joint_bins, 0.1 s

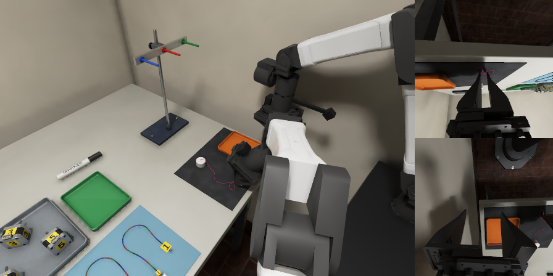R joints 0 28 93 61 90 -3, 397 -300 77, -1 1 -100, -5 100 1, 75. L joints 57 62 48 62 129 77, 411 -97 17, 58 26 -77, -39 92 2, 13. Camera 180 246 557, 54 -51 -67, -68 -73 0

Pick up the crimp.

128 128 128 128 128 128 255 128 128 128 128 128 128 43
